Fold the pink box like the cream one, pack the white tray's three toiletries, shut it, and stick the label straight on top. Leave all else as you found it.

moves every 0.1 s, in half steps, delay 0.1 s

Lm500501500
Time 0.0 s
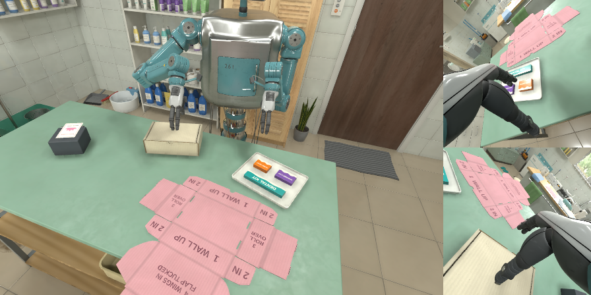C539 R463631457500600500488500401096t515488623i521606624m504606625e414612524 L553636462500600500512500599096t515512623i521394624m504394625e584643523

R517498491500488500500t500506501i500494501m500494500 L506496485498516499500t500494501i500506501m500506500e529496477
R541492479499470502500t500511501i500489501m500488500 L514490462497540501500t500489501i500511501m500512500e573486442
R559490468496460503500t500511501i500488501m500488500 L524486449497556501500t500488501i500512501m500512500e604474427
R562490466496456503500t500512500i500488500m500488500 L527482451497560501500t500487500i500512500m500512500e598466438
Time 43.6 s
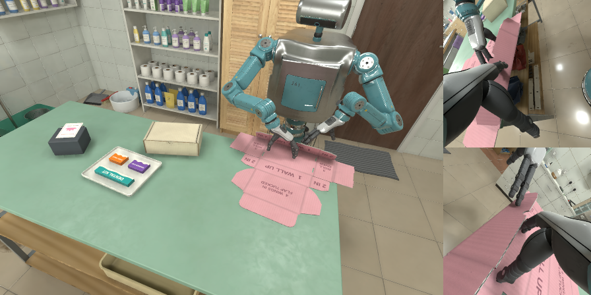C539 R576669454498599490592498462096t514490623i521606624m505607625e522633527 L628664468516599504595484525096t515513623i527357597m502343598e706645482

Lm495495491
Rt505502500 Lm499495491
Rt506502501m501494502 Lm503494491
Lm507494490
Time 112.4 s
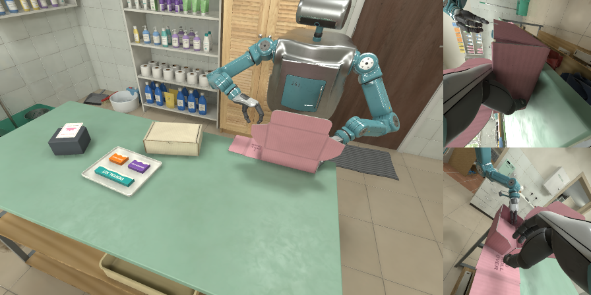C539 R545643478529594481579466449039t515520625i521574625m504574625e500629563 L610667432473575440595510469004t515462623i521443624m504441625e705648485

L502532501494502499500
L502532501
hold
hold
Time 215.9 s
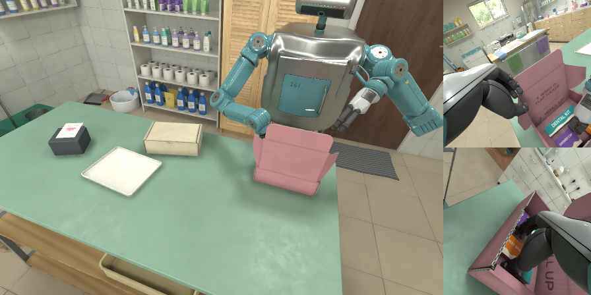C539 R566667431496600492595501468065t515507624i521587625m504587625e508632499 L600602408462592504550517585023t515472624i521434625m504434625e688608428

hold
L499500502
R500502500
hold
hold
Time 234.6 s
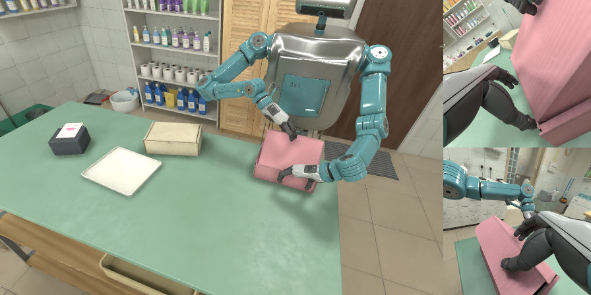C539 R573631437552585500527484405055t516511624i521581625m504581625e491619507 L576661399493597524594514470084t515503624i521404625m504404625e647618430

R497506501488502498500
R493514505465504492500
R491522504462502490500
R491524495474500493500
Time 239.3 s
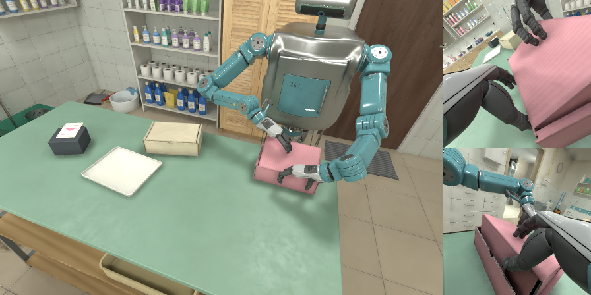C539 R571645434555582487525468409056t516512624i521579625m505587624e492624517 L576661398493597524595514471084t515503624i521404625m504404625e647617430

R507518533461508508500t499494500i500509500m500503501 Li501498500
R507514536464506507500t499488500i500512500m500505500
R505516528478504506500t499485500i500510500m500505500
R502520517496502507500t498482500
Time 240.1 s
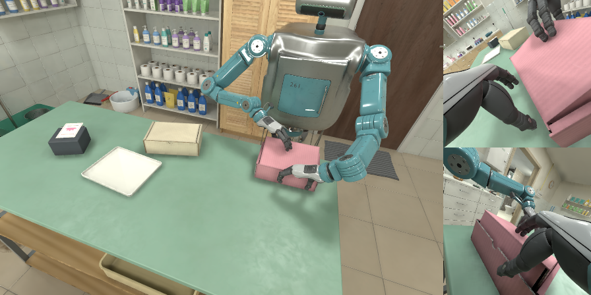C539 R572650441547583471525456414084t515495624i521593625m505595625e495630531 L576661399493597524594514470084t515503624i521404625m504404625e647618430

R503518504t501506501m499497501
R501520503t502508501m499496501
R501520503t501505501
R501516503m499496500
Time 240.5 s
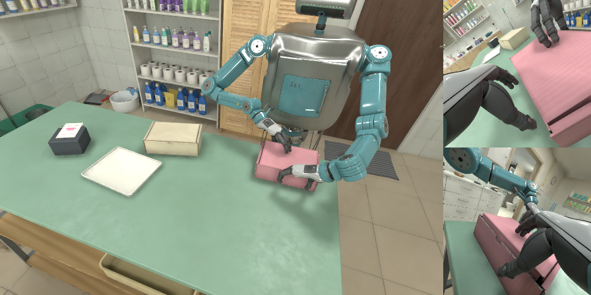C539 R572653442547584473525459412082t515498624i521593625m505595625e496630531 L576661399493597524594514470084t515503624i521404625m504404625e647617430

R501514503m499495500
hold
hold
R500502500m499495500
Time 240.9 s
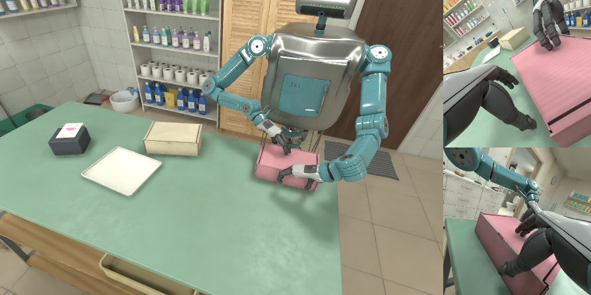C539 R572655442546584473525459413079t515500625i521593625m504595625e496631531 L576661399493597524594514470084t515503624i521404625m504404625e647617430

Rm499494500
hold
Rm500494500
L500496500
R500498500 L500478500
R500494500 L501460498
R500492500 L504454497
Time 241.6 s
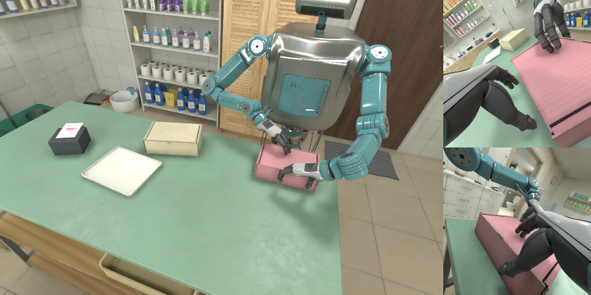C539 R572654442546585474525459412077t515500625i521593625m504591625e496631531 L576658399493597524594514470084t515503624i521404625m504404625e647617430

R500492500m500499500 L506456494
R500492500m500503500 L507460492
R500486500m500504500 L505464491
R500474500 L506466490
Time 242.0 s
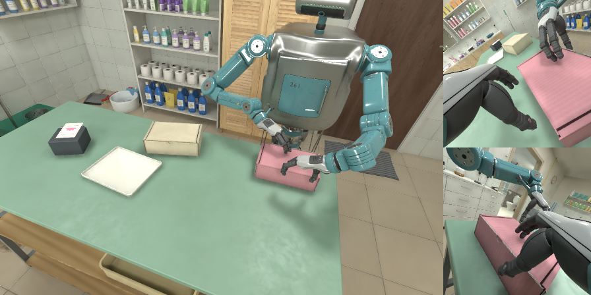C539 R572653442546585474525459412077t515500625i521593625m504590625e496631531 L577649397493597524594514470084t515503624i521404625m504404625e648615428

R500460500 L510468487
R500444500 L511472483
R500438500 L514474476498496499500
R500460500 L522476453492486498500
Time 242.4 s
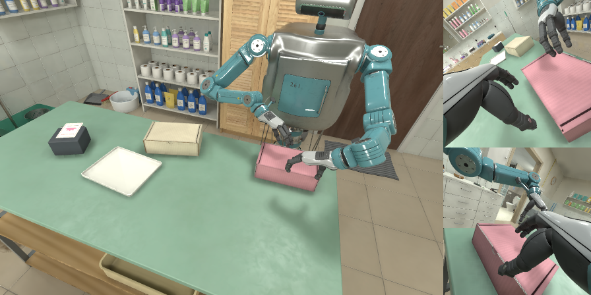C539 R572643442546585474525459412078t515500625i521593625m504593625e495629528 L579642394493597524594514471084t515503624i521404625m504404625e649611426

R500486500 L533480424483472497500
L543484394471456498500
L544486383467450498500
L528490424479466497500
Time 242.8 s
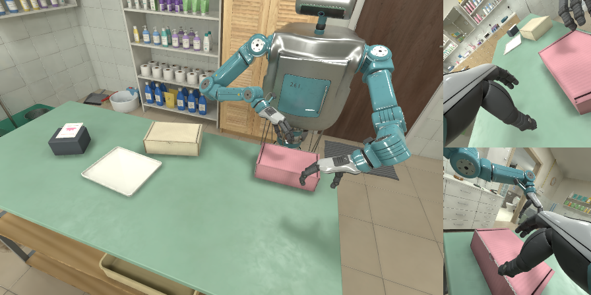C539 R572639442546585474525459412078t515500625i521593625m504593625e494628526 L587638375491599507599509493084t515503624i521404625m504404625e654607423

L510496474
hold
hold
hold
hold
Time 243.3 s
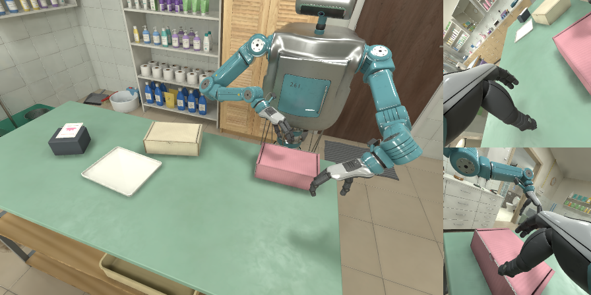C539 R572639442546585474525459412078t515500625i521593625m504593625e494628526 L590637369492600500600508502084t515503624i521404625m504404625e657606423

hold
L497502501
hold
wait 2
R470488497t500502500i500497500m500497500 Lt500497500i500504500m500504500
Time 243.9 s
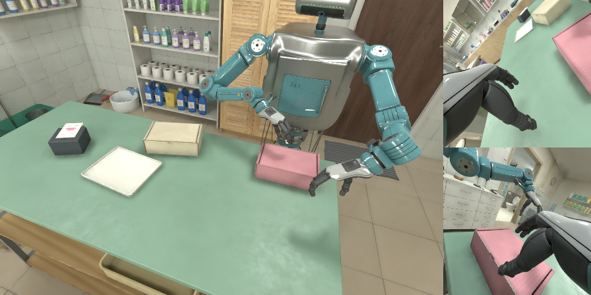C539 R572639442546585474525459412078t515500625i521593625m504593625e494628526 L589637369492600500600508502084t515503624i521404625m504404625e656607423

R440476492t500508500i500491500m500491500 Lt500491500i500509500m500510500
R423476490t500511500i500488500m500488500 Lt500488500i500512500m500513500
R418482487t500511500i500488500m500488500 Lt500489500i500512500m500512500
R414490482t500510500i500488500m500488500 Lt500489500i500512500m500512500
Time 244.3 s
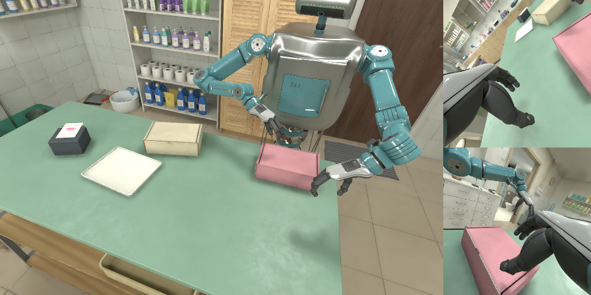C539 R559635441546585474525459412060t515508625i521583626m504583625e486619529 L589637369492600500600508502063t515493624i521415625m504415625e656607423

R410496480499502502500t500510500i500489500m500489500 Lt500490500i500512500m500512500
R404500479500504504500t500509500i500495500m500495500 Lt500490500i500511500m500511500
R401500477499506506500t500499500i500498500 Lt500491500i500505500m500505500
R397502475498508508500t500503499i500495499m500497499 Lt500499500i500501500m500500501
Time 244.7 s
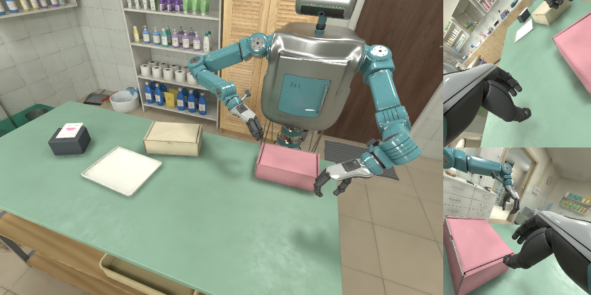C539 R539634436544586473524459412037t515519625i521572626m504572625e478604533 L589637369492600500600508502037t515481625i521429625m504429625e657607423

R394502473497508510500t500504500i500498500m500498500 Lt501494499i500506499m500503500
R389502468496510511500t500504500i500498500m500499500 Lt500499500i500502500m500502500
R386502466495512513500t500507499i500497500m500498500 Lt500494499i500503499m500503499
R382504465494512515500t500501500i499500500m501500500 Lt501483496i499509498m500506498
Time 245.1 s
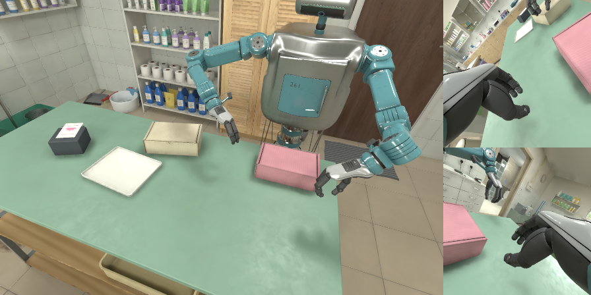C539 R515635429536588467521459412033t515522624i521569625m504570625e476598535 L589637369492600500600508502030t515476624i521432625m504431625e657607423

R379504463493514517500t500501500i500501500 Lt500498500i500501500m500501500
R374506460494516519500m500501500 Lt500504501i500497501m500498501
R371508456494518519500i500501500e502512467 Lm500497501
R366508453493518521500
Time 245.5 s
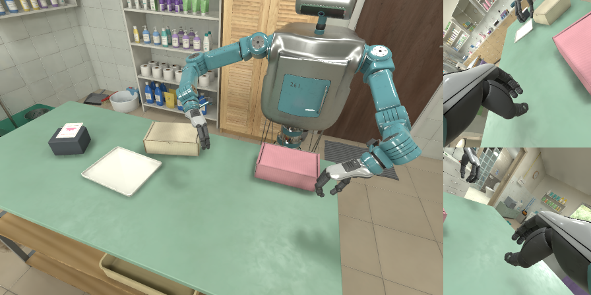C539 R492636422523589461518457412031t515524624i521569625m505570625e477600532 L589637369492600500600508502022t515471624i521435625m504433625e657607423

R369508455493518521500
R417506472495512513500 Li500499500
hold
hold
